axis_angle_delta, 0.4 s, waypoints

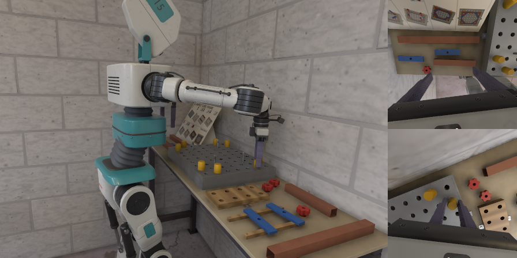R 460 -343 75, 0 0 -100, -64 -77 0, 35. L 329 280 158, 0 0 -100, 0 -100 0, 128. Base. Camera -353 -1058 424, 54 82 -19, 84 -54 3

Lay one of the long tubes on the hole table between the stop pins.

right position: 0.0 0.0 0.6; rotation: 0.48 0.29 -0.83 0.4; gripper: 4.3
left position: 0.3 -0.1 -0.1; rotation: 0.00 0.01 -1.00 2.5; gripper: 8.8
base: 0.0 0.0 0.0
